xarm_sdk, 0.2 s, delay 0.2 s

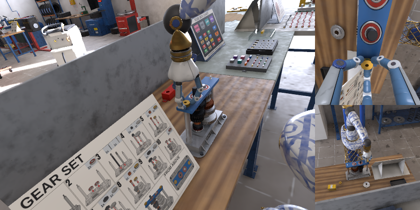R 503 84 212, 0 -1 -100, -92 39 0, 23, tips 0 -18 146, 13 10 145, -22 11 147. Base. Camera 230 541 555, 55 -63 -54, -81 -56 -17
arm.set_servo_cartesian([503.2, 84.5, 211.6, -180.0, -0.3, -113.2])
arm.set_gripper_position(139)
arm.move_thumb(0.0, -18.0, 146.2)
arm.move_index(13.5, 9.8, 145.5)
arm.move_middle(-21.5, 10.8, 146.6)
base.move(0.0, 0.0, 0.0)

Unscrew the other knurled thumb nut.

arm.set_servo_cartesian([503.5, 85.7, 211.3, -179.9, -0.3, -71.2])
arm.set_gripper_position(49)
arm.move_thumb(0.0, -2.9, 138.7)
arm.move_index(-3.9, -1.0, 134.9)
arm.move_middle(0.6, -1.2, 134.6)
base.move(0.0, 0.1, 0.0)
